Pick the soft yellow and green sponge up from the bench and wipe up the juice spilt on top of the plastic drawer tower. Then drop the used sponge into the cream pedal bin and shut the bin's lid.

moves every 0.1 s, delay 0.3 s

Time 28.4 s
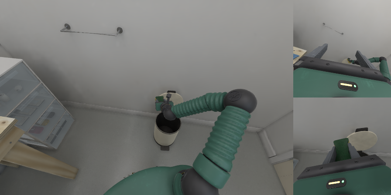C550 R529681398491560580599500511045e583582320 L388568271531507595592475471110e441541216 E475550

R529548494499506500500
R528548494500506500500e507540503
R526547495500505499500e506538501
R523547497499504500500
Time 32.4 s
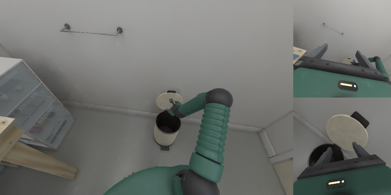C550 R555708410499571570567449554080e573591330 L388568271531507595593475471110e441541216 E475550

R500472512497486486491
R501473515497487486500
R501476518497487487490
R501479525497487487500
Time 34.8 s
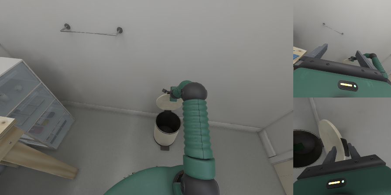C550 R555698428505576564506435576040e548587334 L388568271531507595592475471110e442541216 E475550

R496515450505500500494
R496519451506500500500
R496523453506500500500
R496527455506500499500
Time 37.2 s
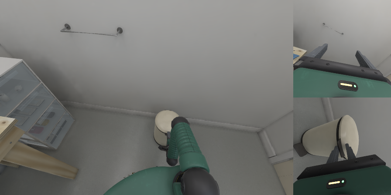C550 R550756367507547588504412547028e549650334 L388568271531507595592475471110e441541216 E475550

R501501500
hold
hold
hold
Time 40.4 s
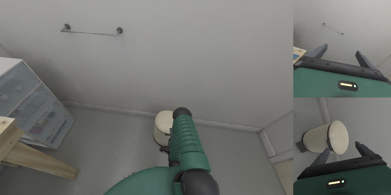C550 R549732356507547588504412547100e549635339 L388568271531507595592475471110e441541216 E475550

hold
hold
hold
hold
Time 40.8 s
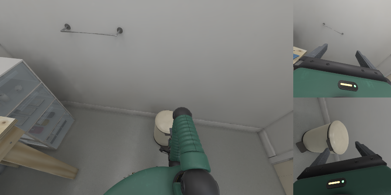C550 R549732356507547588504412547100e549635339 L388568271531507595592475471110e441541216 E475550

done
